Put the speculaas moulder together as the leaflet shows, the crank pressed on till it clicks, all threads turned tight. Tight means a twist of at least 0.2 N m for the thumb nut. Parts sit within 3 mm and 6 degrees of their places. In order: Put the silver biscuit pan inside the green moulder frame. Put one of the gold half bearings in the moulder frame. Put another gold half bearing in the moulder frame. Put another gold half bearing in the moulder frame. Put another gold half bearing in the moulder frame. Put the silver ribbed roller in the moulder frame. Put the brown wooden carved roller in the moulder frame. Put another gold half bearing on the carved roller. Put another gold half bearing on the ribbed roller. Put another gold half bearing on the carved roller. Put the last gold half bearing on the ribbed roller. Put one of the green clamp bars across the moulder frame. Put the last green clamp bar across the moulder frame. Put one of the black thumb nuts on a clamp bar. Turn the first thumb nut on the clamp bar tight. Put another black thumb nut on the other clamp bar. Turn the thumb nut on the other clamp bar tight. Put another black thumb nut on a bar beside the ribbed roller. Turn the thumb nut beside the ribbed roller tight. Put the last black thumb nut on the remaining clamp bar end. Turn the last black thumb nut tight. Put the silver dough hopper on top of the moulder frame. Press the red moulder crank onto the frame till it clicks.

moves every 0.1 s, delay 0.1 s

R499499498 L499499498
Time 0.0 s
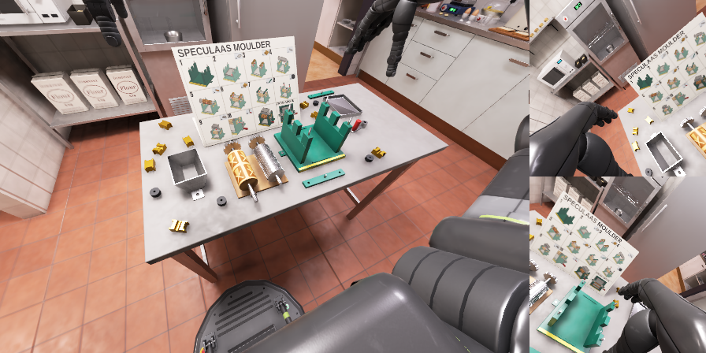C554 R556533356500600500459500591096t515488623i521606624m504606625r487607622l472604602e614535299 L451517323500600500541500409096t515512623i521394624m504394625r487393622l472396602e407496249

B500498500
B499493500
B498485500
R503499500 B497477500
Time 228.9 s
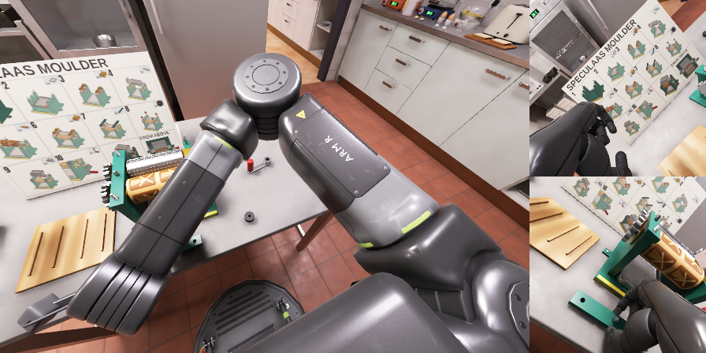C554 R450609276500600500460500591009t515530624i515564625m507544565r490541558l479540553e504536314 L368562292500600500523500403018t517476606i517431607m506456574r490460566l479460559e371532192

R501447501501490500500m500501498r499501499l500501499e516480506 L502498499
R501443500500490500500e518470504
R502444502500489500500e523458501
R503445507500488500500r500502499e530459502
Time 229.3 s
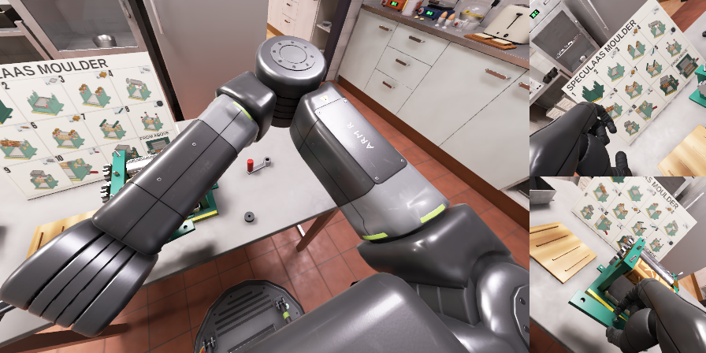C554 R450589276500600500448500586009t515530624i515564625m507545563r490542557l478541551e510530317 L368562292500600500523500403018t517476606i517431607m506456574r490460566l479460559e371532192

R504451514500485500500e534475507
R505461520500481500500e540492515
R506474524500477500500
R506482525500474501500e539519519
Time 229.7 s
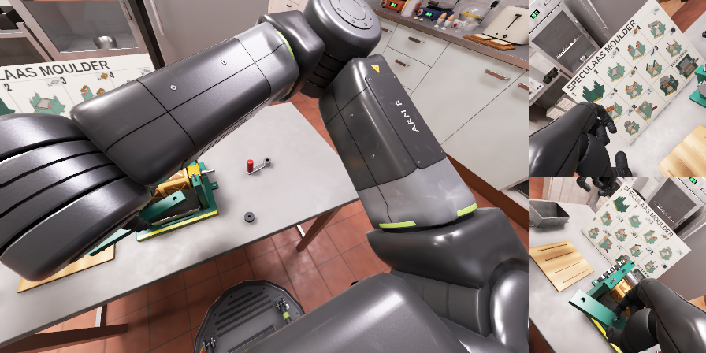C554 R450571282500600500432500573009t515530624i515564625m507545562r490543556l478541551e523519320 L368562292500600500523500403018t517476606i517431607m506456574r490460566l479460559e371532193

R506489524500473501500
R507493526500472500500
R507496529500472500500
R507498532500472500500
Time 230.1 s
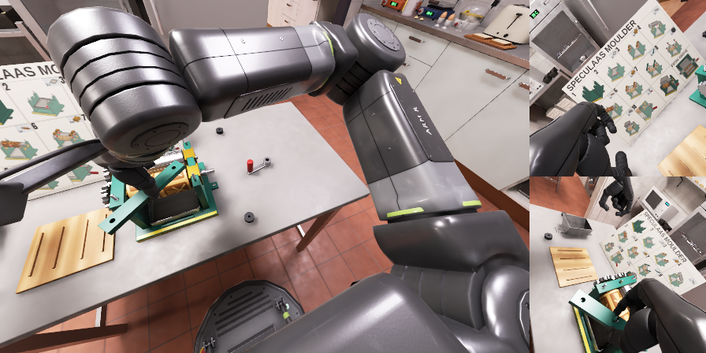C554 R452566291500600500410500544009t515530624i515564625m507545562r490543556l478541551e539527327 L368562292500600500523500403018t517476606i517431607m506456574r490460566l479460559e371532192

R508500533500472500500
R509500533500472501500
R509500533500472501500
R508500534500472500500
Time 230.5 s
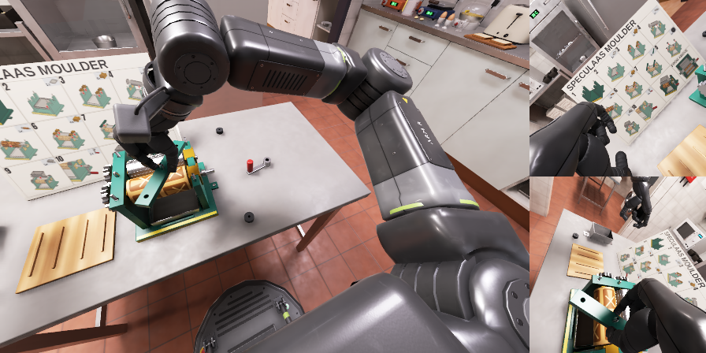C554 R455566305500600500400500506009t515530624i515564625m507545562r490543556l478541551e550538330 L368562292500600500523500403018t517476606i517431607m506456574r490460566l479460559e371532192

R507501533500472500500
R507502529501474500500
R506505522501480500500
R504510512500490500500
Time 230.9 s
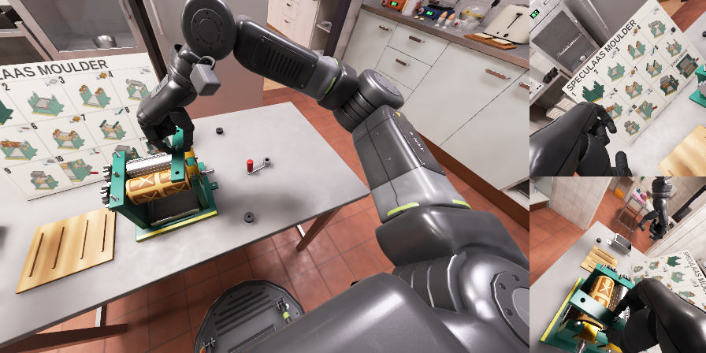C554 R457567318500600500405500469009t515530624i515564625m507545562r490543556l478541551e552545331 L368562292500600500523500403018t517476606i517431607m506456574r490460566l479460559e371533192

R503510504500496500500
R502505501
hold
hold
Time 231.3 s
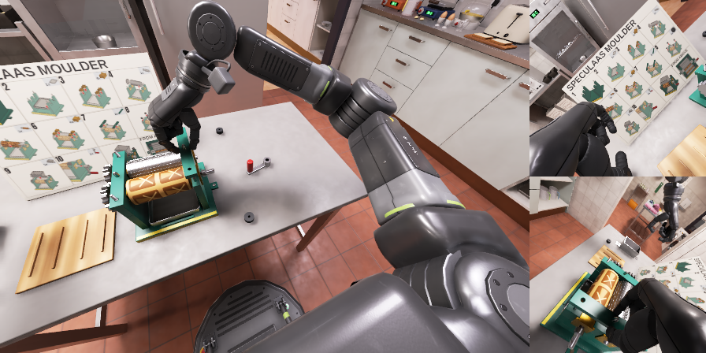C554 R458571321500600500409500459009t515530624i515564625m507545562r490543556l478541551e551549331 L368562292500600500523500403018t517476606i517431607m506456574r490460566l479460559e371533192

hold
R502500499
R503502500499501500500
hold
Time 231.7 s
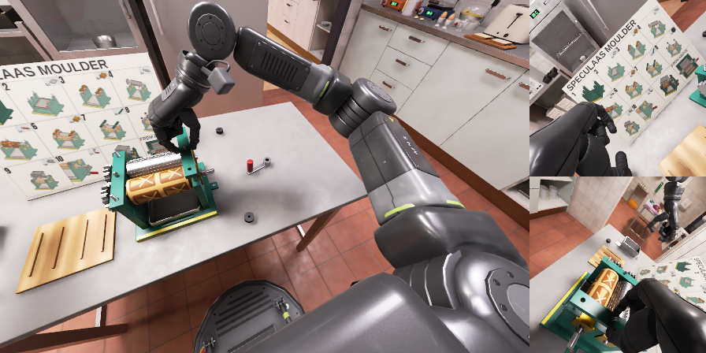C554 R458571322500600500409500460009t515530624i515564625m507545562r490543556l478541551e551549331 L368562292500600500523500403018t517476606i517431607m506456574r490460566l479460559e371533192

R502499500499500500500
R501498499
hold
hold
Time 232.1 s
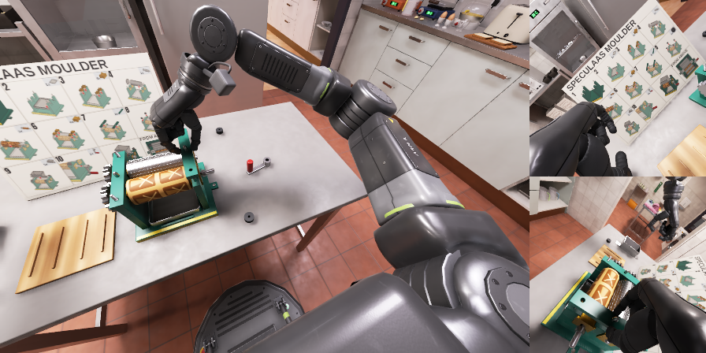C554 R458572322501600498408500460009t515530624i515564625m507545562r490543556l478541551e552549331 L368562292500600500523500403018t517476606i517431607m506456574r490460566l479460559e371533192

R501499499500500501500
R501501499
R502502500
R502503500
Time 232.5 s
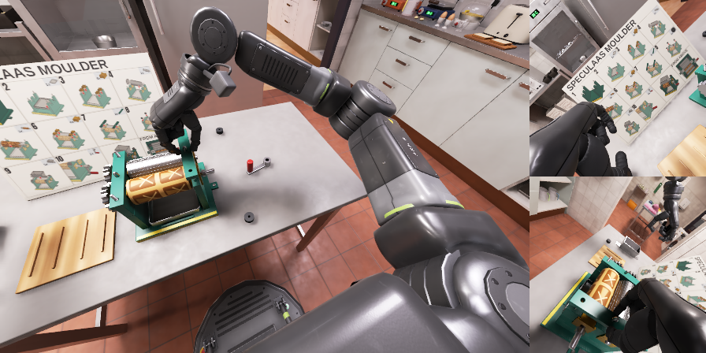C554 R458572321500600498408499460009t515530624i515564625m507545562r490543556l478541551e552550331 L368562292500600500523500403018t517476606i517431607m506456574r490460566l479460559e371533192

R501504500e501500500
R501504499499500500500e501500500
R501503499
R502503499
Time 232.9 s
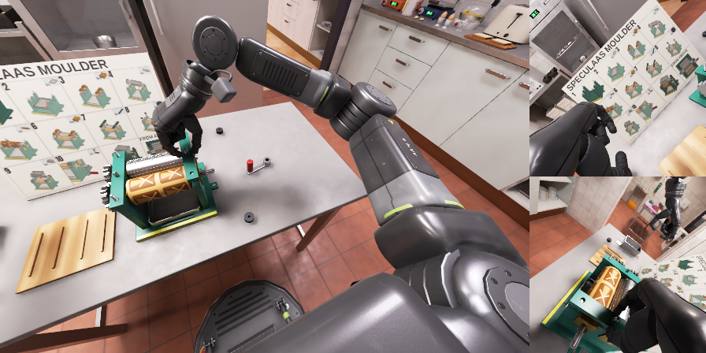C554 R458574322500600498408499460009t515530624i515564625m507545562r490543556l478541551e553550331 L368562292500600500523500403018t517476606i517431607m506456574r490460566l479460559e371533192

R501504500
R501504500
R501504499
R502504499t503517495
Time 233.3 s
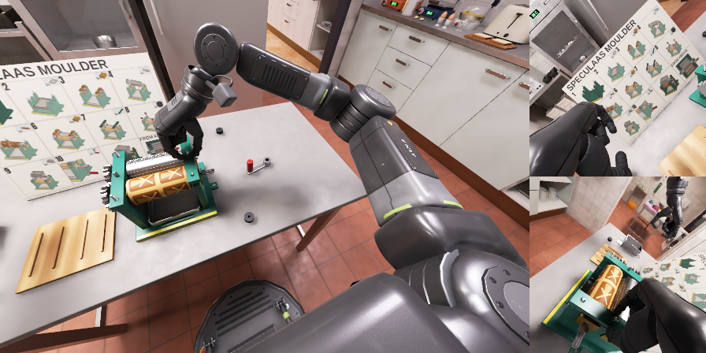C554 R458577322500600497408499460009t515530624i515564625m507545562r490543556l478541551e553552331 L368562292500600500523500403018t517476606i517431607m506456574r490460566l479460559e371533192

R502504499
R501504499
R501498500
hold
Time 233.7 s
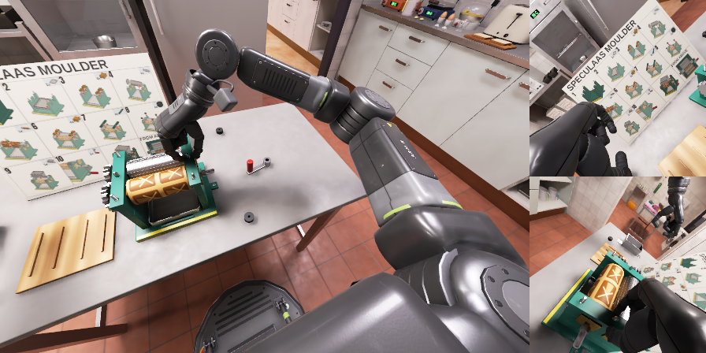C554 R458578322500600498408499460009t516530624i515564625m507545562r490543556l478541551e553553331 L368562292500600500523500403018t517476606i517431607m506456574r490460566l479460559e371533192

hold
hold
hold
hold
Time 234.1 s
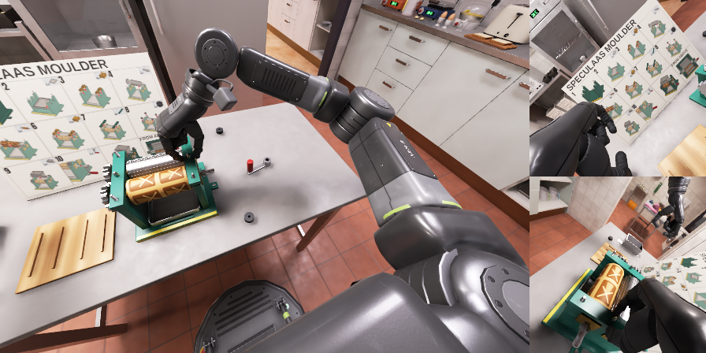C554 R458578322500600497408499460009t516530624i515564625m507545562r490543556l478541551e553552331 L368562292500600500523500403018t517476606i517431607m506456574r490460566l479460559e371532192

hold
R501498499
R500499498501500500500
R501499499
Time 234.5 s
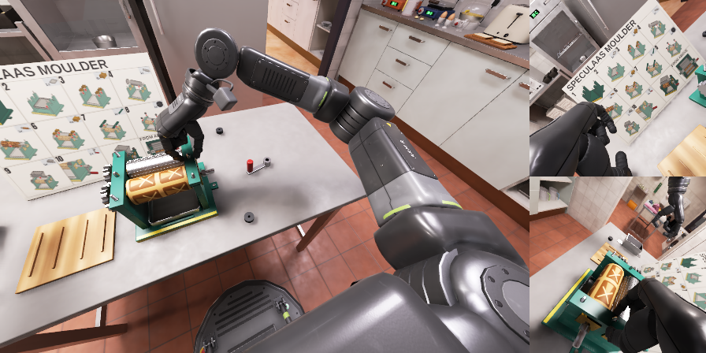C554 R458578322500600497408499460009t516530624i515564625m507545562r490543556l478541551e553552331 L368562292500600500523500403018t517476606i517431607m506456574r490460566l479460559e371533192

R504499500
R504500500
R502501499
R501501499
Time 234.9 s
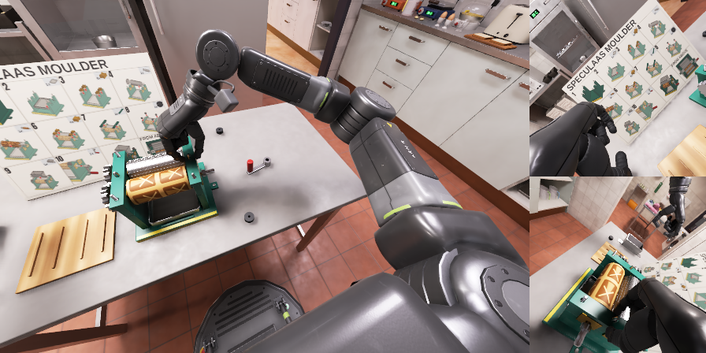C554 R459578322500600498408499460009t516530624i515563625m507545562r490543556l478541551e554553331 L368562292500600500523500403018t517476606i517431607m506456574r490460566l479460559e371533192

R500501499
hold
hold
hold
hold
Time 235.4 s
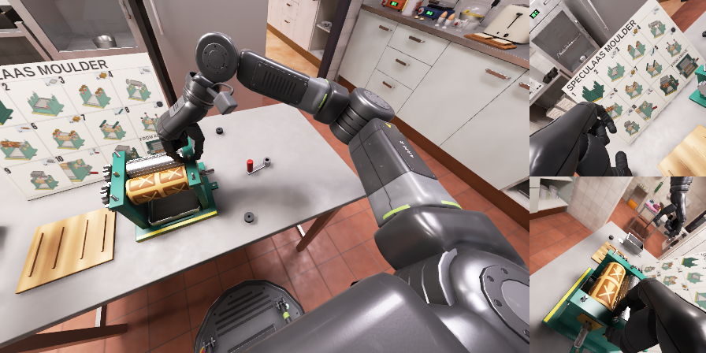C554 R458579322500600498408500460009t516530624i515563625m507545562r490543556l478541551e553553331 L368562292500600500523500403018t517476606i517431607m506456574r490460566l479460559e371533192

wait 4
R502500499t501514496i502486496
Rt501505499i501495499
Rt500499500i500501500
Ri500501500
Rt500498500i500501500
R501499500t500498500i500502500
Rt500495500i500504500m500500501r500499501l500500501
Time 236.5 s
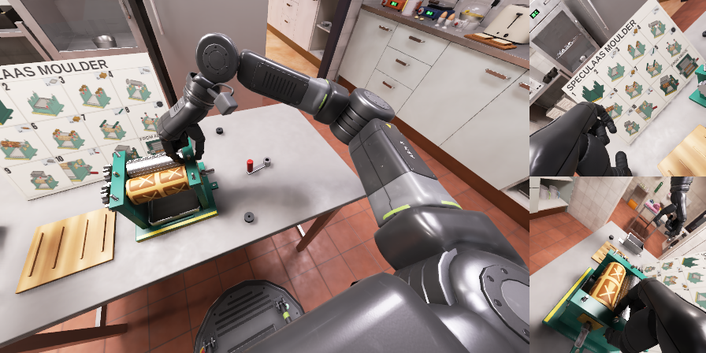C554 R458579321500600498408500460012t516528625i515566626m507545562r490543556l478541551e553553331 L368562292500600500523500403018t517476606i517431607m506456574r490460566l479460559e371533192

Rt500496500m500499506r500498503
Rr500497505l501498505
Rm499500506r500499506l500499503
R501498499m499500506r500499504l501498504
